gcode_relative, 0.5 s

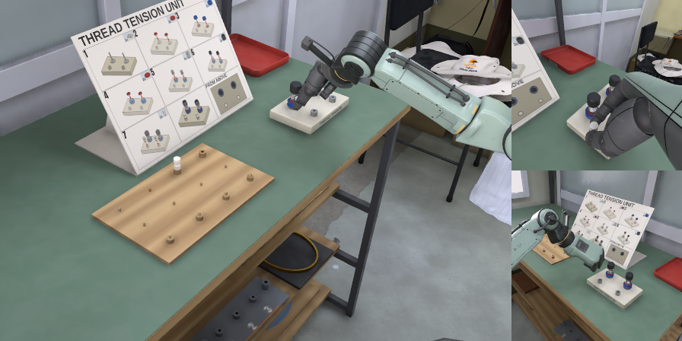R 625 50 82, 45 20 -87, 39 -92 -1, 0, tips 19 42 148, 22 68 150, 8 54 76, -14 51 68. Camera 4 1029 721, 48 -64 -59, -77 -63 6

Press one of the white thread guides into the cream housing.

G91 G1 X-14.3 Y-45.3 Z-7.8 A-0.1 B0.2 C-2.7 S0.5
